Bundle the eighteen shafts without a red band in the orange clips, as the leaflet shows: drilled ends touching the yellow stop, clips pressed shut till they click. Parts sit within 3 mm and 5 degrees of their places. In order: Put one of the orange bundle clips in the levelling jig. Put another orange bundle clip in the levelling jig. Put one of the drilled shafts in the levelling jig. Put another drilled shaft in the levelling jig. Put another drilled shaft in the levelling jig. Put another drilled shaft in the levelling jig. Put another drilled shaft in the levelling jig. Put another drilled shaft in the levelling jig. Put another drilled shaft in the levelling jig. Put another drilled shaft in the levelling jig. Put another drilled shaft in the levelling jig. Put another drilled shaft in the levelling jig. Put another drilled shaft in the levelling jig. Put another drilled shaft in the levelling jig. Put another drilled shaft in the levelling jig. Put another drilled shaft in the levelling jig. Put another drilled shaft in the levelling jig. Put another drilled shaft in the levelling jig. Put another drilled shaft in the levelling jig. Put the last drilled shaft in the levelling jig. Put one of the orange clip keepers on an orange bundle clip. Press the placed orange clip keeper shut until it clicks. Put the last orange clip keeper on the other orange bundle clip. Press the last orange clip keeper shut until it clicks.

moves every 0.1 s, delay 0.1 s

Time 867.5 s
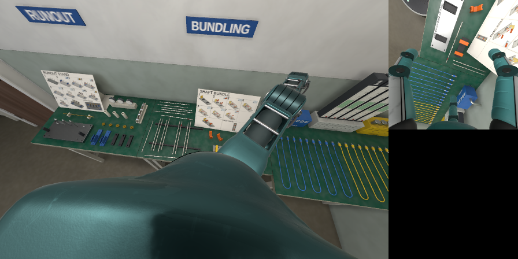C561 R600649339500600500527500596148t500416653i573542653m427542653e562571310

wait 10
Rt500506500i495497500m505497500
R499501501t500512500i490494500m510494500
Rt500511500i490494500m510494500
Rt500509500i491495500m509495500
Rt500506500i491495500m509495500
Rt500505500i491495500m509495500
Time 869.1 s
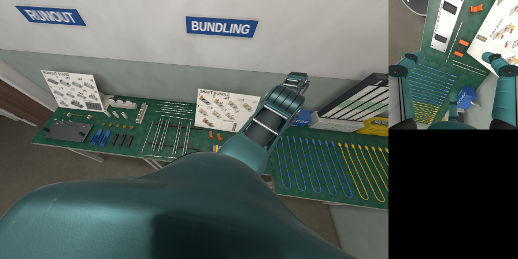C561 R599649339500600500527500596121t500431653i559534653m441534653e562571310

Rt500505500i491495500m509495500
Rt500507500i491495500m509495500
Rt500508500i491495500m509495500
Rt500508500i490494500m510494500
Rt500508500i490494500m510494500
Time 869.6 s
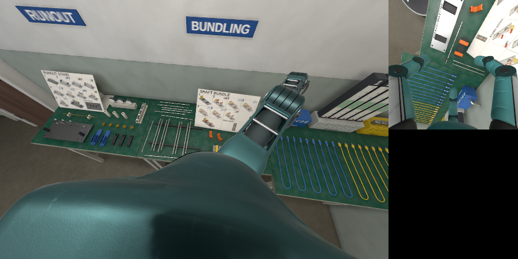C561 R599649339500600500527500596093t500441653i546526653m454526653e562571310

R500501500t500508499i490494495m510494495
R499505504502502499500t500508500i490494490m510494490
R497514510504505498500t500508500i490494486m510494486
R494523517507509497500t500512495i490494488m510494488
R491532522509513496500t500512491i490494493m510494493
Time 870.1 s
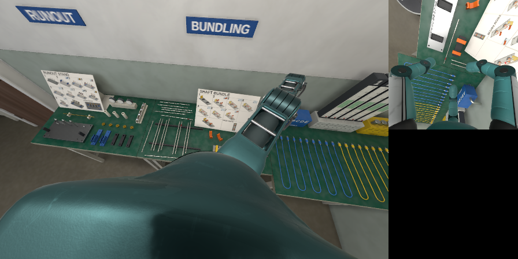C561 R598655344503600506534494594059t500454652i529517639m471517639e560577310

R487537527511517495500t500511487i491495497m509495497
R482543529513521496500t500511488i495497499m505497499e487538498
R477545529514525498500t500510492i496498499m504498499e482546493
R472546526514528500500t500508497i498499500m502499500e479550490
R466545522513531503500t500506499
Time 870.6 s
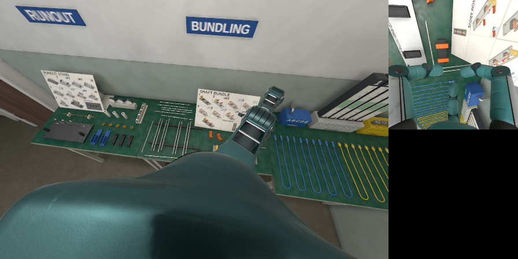C561 R588677358515596523568473568034t500472636i520512636m480512636e552597308

R461543517512533506500t500505500
R456540511510534509500t500496502i499499500m501499500
R453536504508534512500t500503500
R452530499507532515500
R452524495505529516500
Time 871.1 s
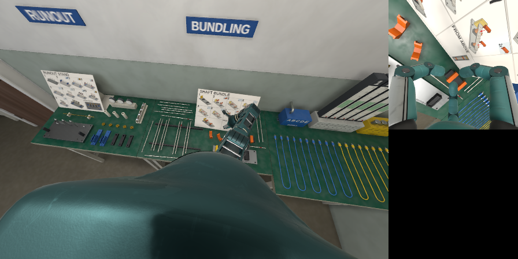C561 R565698363515595528598481511029t500476637i519511636m481511636e538621296

R455518493503525516500
R460513492501520515500
R468509493501516514500
R477506495501511510500
R486503496500506506500
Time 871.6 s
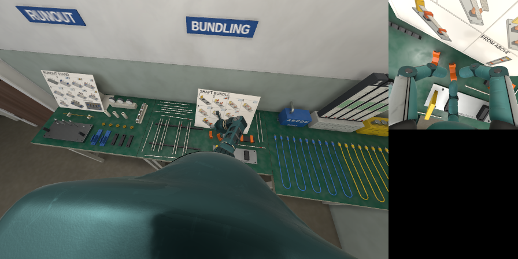C561 R545704360501596527597506475027t500478636i519511636m481511636e528632286

R494501498
R499500500500501501500
hold
hold
R499501499
R496502499501502501500
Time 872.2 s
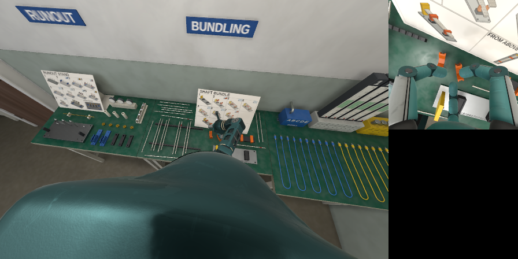C561 R543704360499596527596509473027t500478636i519511636m481511636e527633285

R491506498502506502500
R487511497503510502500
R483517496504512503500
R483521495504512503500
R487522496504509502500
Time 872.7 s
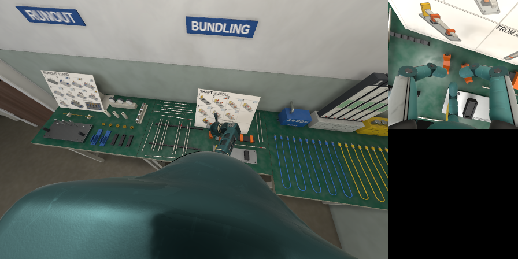C561 R537710358499595532590514459027t500478636i519511636m481511636e521638278

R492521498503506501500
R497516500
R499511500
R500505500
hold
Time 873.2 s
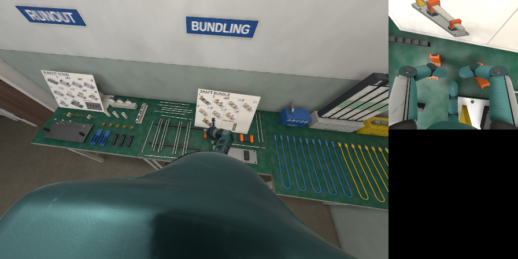C561 R534719358501594534586517453027t500478636i519511636m481511636e521638278

hold
R500498500
R499495500
R494493500498501500500
R488492500496503500500
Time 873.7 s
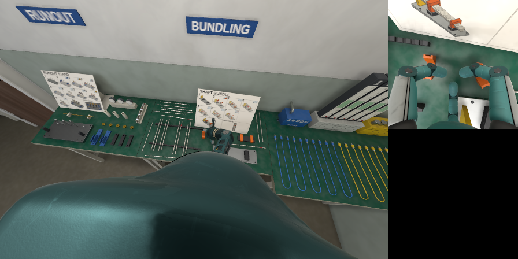C561 R533718358501594534586517452027t500478636i519511636m481511636e519638277

R479495499493505500500
R473499499492506501500
R477504500493505501500
R484507500495503501500
R492507499
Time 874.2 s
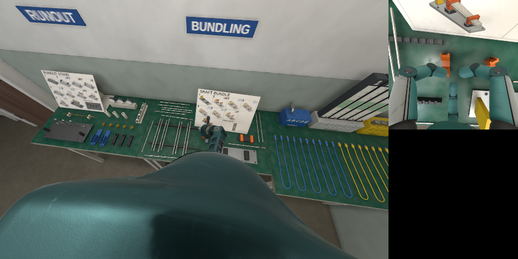C561 R523717357502597522582511444027t500478636i519511636m481511636e515639277

R498505500499501500500
hold
hold
R500500500
hold
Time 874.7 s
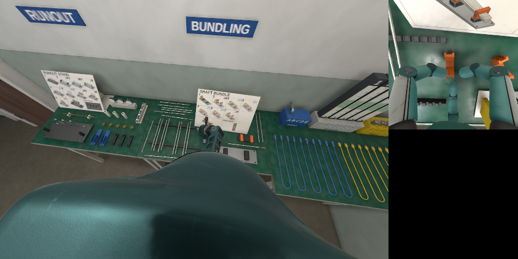C561 R521719357502598521581510443027t500478636i519511636m481511636e515639277

hold
R500498500
R500495500
R499493500
R498492499
R497495499500499500500
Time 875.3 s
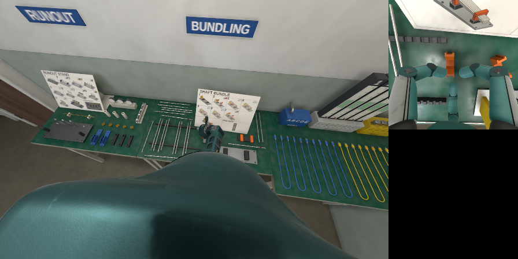C561 R521717357502598521581510443027t500478636i519511636m481511636e514640276

R496499500
R497504500
R498508500
R499507500
R500505500
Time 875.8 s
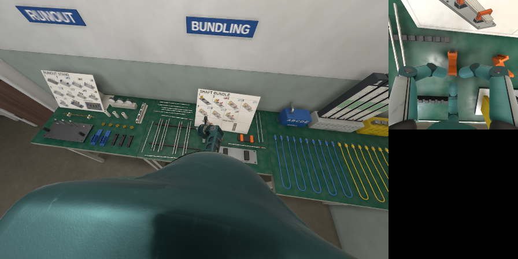C561 R520718357502598521582510443027t500478636i519511636m481511636e514639276

hold
R500501500
hold
hold
R499505501
R499510501
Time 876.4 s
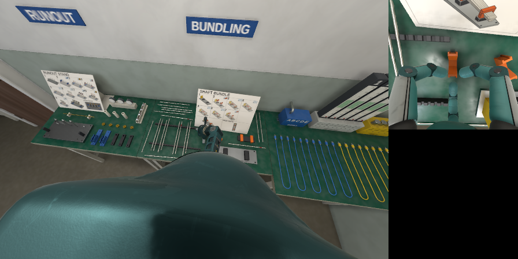C561 R520719357502598521582510443027t500478636i519511636m481511636e514639277

R499511500
R500511500
R500509500
R500505500
R500503499
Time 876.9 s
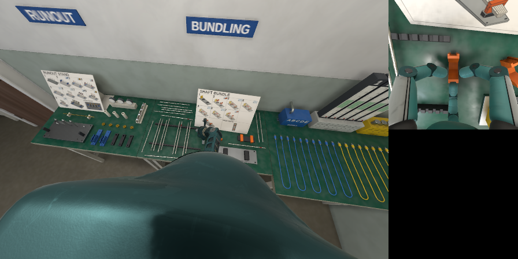C561 R519725357502598521582510443027t500478636i519511636m481511636e515638280

R500502500
hold
hold
hold
Rt500504500i496498500m504498500
hold
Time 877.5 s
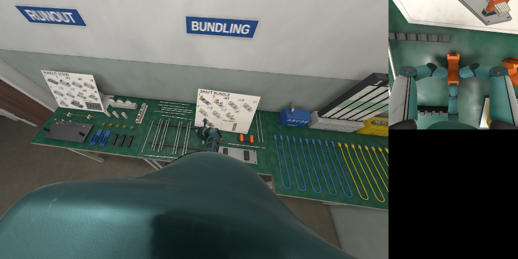C561 R519726357502598521582510443026t500479636i518511636m482511636e515637281

Rt500504500i496497500m504497500
Rt500504500i496497500m504497500
Rt500504500i496497500m504497500
Rt500504500i496497500m504497500
Rt500500499i499499499m501499499
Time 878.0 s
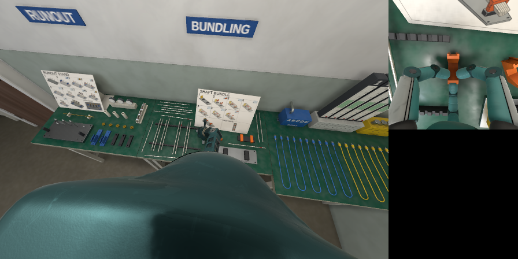C561 R519725357502598521582510443015t500484637i514508638m487508638e515637281

Rt500502498i496497497m504498497
Rt500504496i492496494m507496494
Rt500506496i491495493m509495493
R500499500
R500497500
R500494500t500505497i492495494m507496495
R500491500t500504497i493496495m506497496
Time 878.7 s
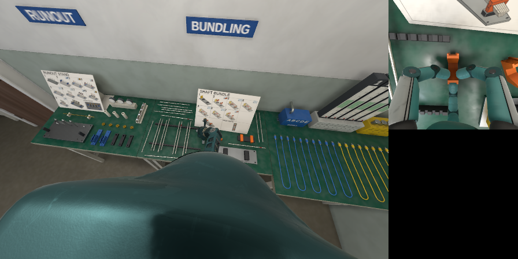C561 R519725357502598521582510443014t500484636i513508637m487507636e515638280

R503486498
R507479494500501500500
R516473486
R529470476501501500500
R539470466t500505497i492495494m507496496
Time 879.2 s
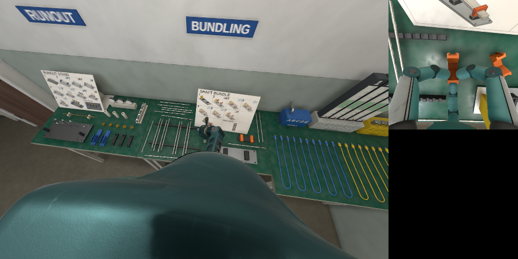C561 R524714353502598521581510442014t500484636i513508637m487507636e514641270

R545473459500501500500i491494493m508496495
R547481456t500506496
R545493457500501500500
R540505461500502499500
R534515466i491494493
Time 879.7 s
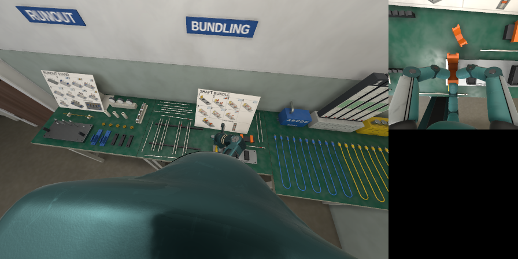C561 R548704331502597523580512441014t500484636i513508637m487507636e515643259

R525521475
R515521485
R507518492
R503513497t500505497i492495494m507496496
R501508500t500504498i493495495m505497497
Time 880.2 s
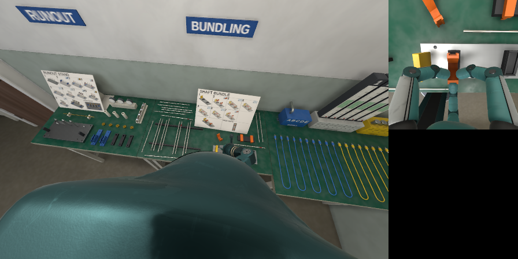C561 R557714321503597522579511440014t500484636i513508637m487507636e519643259

Ri493495495
Rt500504497
hold
hold
R500502499501501500500
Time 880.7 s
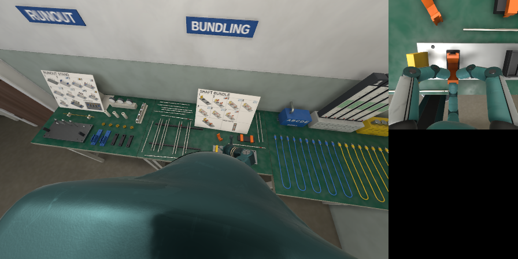C561 R557715321504597522580511440014t500484636i513508637m487507636e519643259

R500504499502501501500
R500505499502501501500
R500505500
R500506500
R500506501
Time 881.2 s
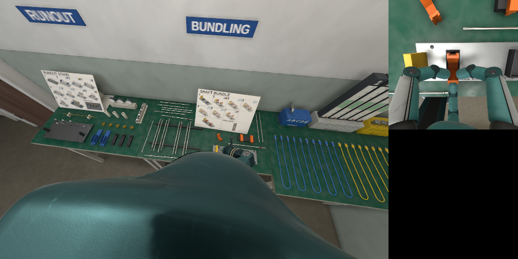C561 R557718321503597524579513439014t500484636i513508637m487507636e519643259

R500504500
R499504500
R500503500
R500502500i493495494
hold
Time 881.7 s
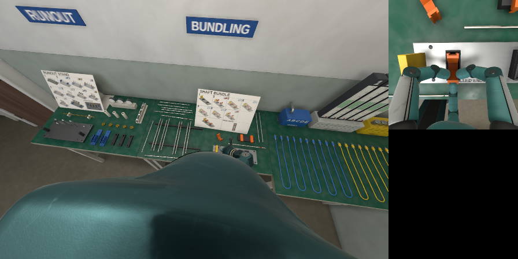C561 R557720321503597524579513440014t500484636i513508637m487507636e520643259

hold
Rt500503498i495496496m504498498
R500499500t500501499i498499498m501499499
R500497500t500499500i501500500m499500500
R500495500t500498500i501501500m499501500
R500493500t500497500i502501500m498501500
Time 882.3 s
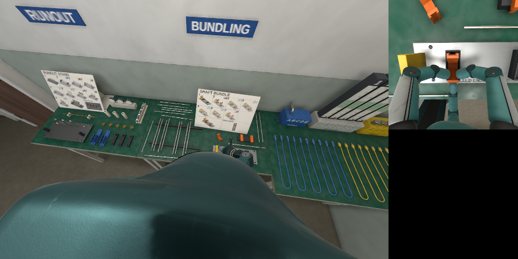C561 R557719321503597524579513439015t500484636i514508637m487508637e519643259

R500490500t500497500i503502500m497501500
R500490500t500495500i505503500m495503500
R500492500
R500491501500497500500
R501488502500491500500
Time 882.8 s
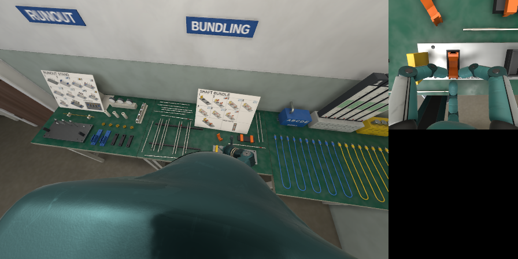C561 R557715321503597524579513440027t500478636i519511637m482510637e519643258

R501488505499481501500
R502491508498472501500
R502495510498464501500
R501499511497458500500
R500500511497455498500
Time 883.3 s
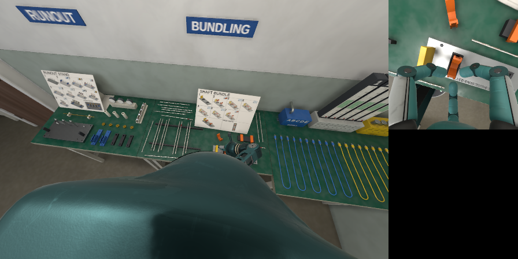C561 R557710324491597521598512483028t500477636i519511637m481511637e533637272

R499499511497454497500
R498499510498454496500
R497499510499455495500
R497499509500455494500
R497499509501455494500
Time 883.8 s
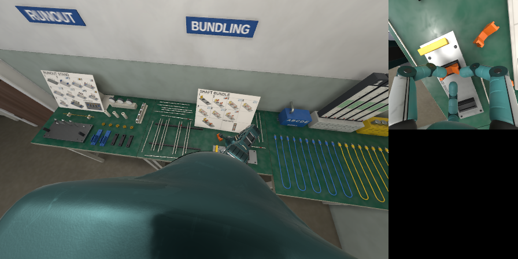C561 R557710329487599507578506563028t500477636i519511637m481511637e540622293

R496499508501455495500
R497499509501455496500
R497499510501454496500
R497500510501454497500
R497500511500455497500
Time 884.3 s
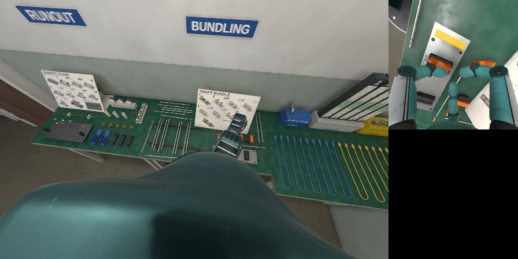C561 R555710334492600500503500600028t500477636i519511637m481511637e532620301

R498500511500455497500
R497500511500455496500
R497501511501455496500
R497500511501455497500
R497500511501455497500
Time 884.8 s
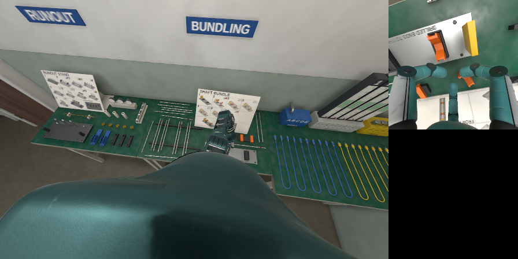C561 R554710340499600497427501568028t500477636i519511637m481511637e521628295

R497500511503454497500
R497501510503454498500
R498501509503455499500
R498501510504455500500
R497502510504455500500
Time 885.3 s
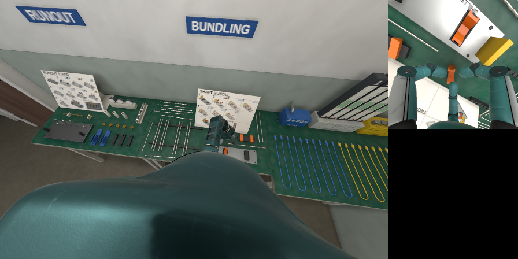C561 R553710346503600502401503489028t500477636i519511637m481511637e515638281

R497504509503456501500
R498509508503460501500
R499514508503467502500
R500516505502478502500
R500515503502488501500
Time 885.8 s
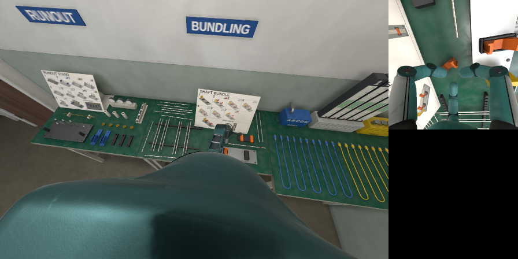C561 R552714351498600507432504426028t500477636i519511637m481511637e516639276

R500513501501494500500
R499509500
R500505500
hold
hold
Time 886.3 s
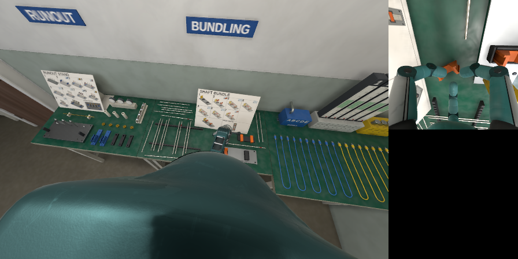C561 R552719352497600508438505421028t500477636i519511637m481511637e517639277

hold
R500505499500500501500
R500510499
R501512500
R501511501501501500500
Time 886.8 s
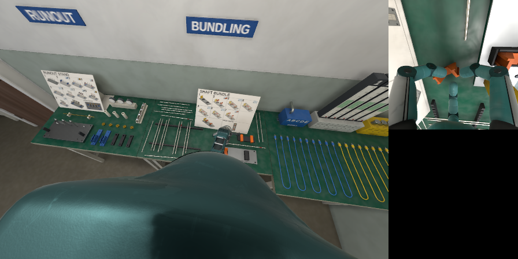C561 R552723351497600508438504421028t500477636i519511637m481511637e518638279

R500508500
R500505500
R500503500
hold
hold
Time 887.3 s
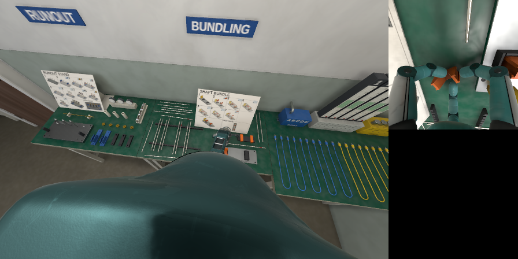C561 R552726351497600509438505422028t500477636i519511637m481511637e519637280

hold
Rt500506500i495497500m504497500
hold
Rm504497500
Rt500504500i495497499m505497500
Ri495497500m505497500
Rt500504500m502499500
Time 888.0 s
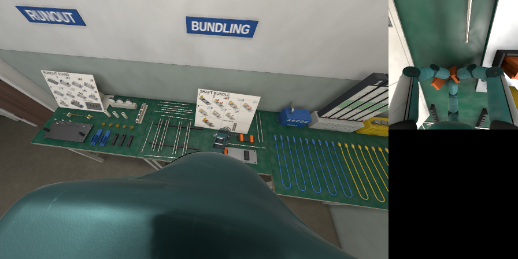C561 R552726352497600509438505422016t500484637i514508637m486508637e519637280

Rt500501498i497498497m503498497
Rt500503496i494497494m507496494
Rt500504496i493496493m509495493
Rt500504497i495497496m507496495
R500499500
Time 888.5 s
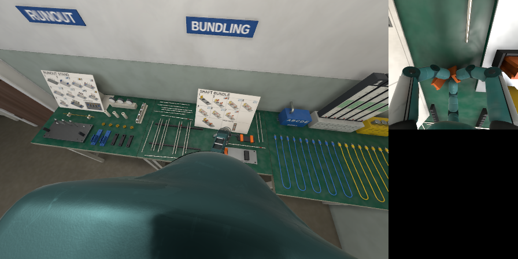C561 R552726351497600509438505422015t500484636i512507636m486508637e519637280

R500498500
R500495500
R500492500
R502488498
R506484495500502501500
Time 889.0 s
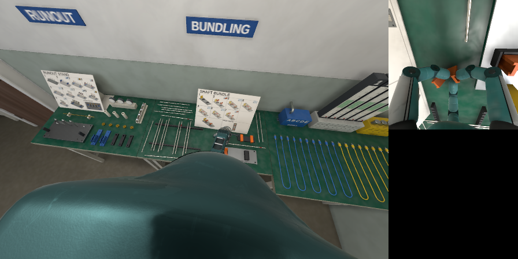C561 R552723351497600509438505422014t500484636i512507636m486508637e518638278

R516481487501505501500
R528481477502509501500
R539484468503513501500
R546490461504516501500i495497497m507495495
R550495457504518500500t500505497i494496496m508494493
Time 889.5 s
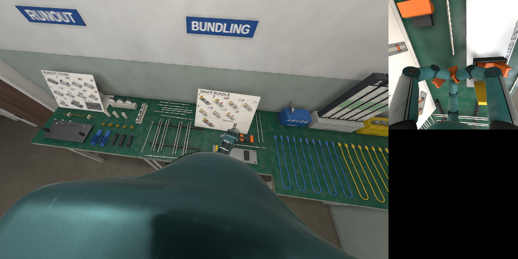C561 R566714340496599513426506433014t500484636i512507636m486508637e519642267

R551498457504518500500m509494493
R548500460504516499500m509494493
R542503464503514499500m509494493
R531504473502511499500m509494493
R520504483502507499500m509494493
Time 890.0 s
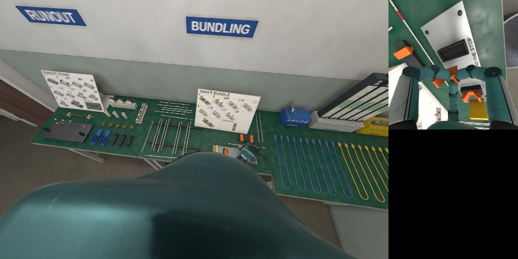C561 R591714319501598521410510458014t500484636i512507636m486508637e523642261

R509505492501504499500t500504497i495497497m508494494
R503504498t500503498i496497498m506495495
R500502500m506495495
Rm506495495
Rm506495495
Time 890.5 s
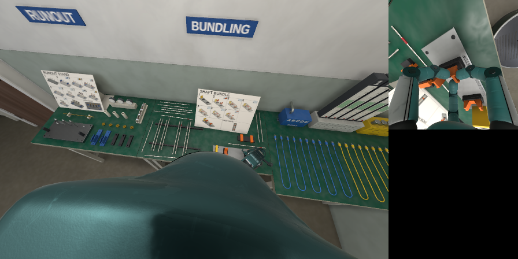C561 R595715315503597522408512463014t500484636i512507636m486508637e524642261

Rm506495495
R500500500m506495495
R500501500499500501500m506494495
R499503500m506494495
R499504501499500501500m506494495
R499506500499500501500i496497498m506494495
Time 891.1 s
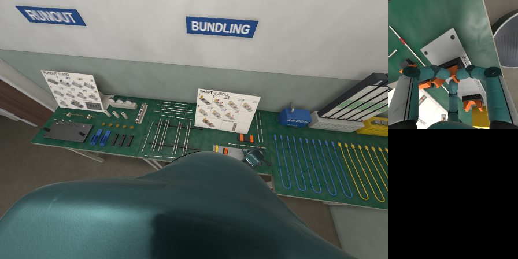C561 R594717315502598521408510463014t500484636i512507636m487508637e525641262

R500505500499500501500i496497498m506494495
R500505500i496497498m506494495
R500504501i496497497m506494494
R500505500i496497497m506494495
R500504500i496497497m506494495
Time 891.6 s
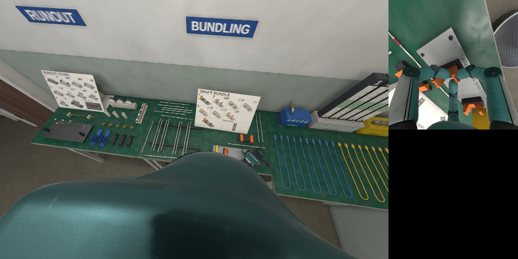C561 R594719316501598520408509463014t500484636i513507637m487508636e526641263

R500502500i496497497m505495495
R500501500t500504497i495496496m506494494
Rt500503498i496497497m505494495
Ri496497497m505494495
R500501500i496497497m505494495
Ri496497497m505494495
Rt500502499i498498499m503497498
R500500500t500500501i499500500m501500500
R500499500t500499500i501500500m499500500
R500497500t500498500i502501500m498501500
R500494500t500497500i502501500m497501500
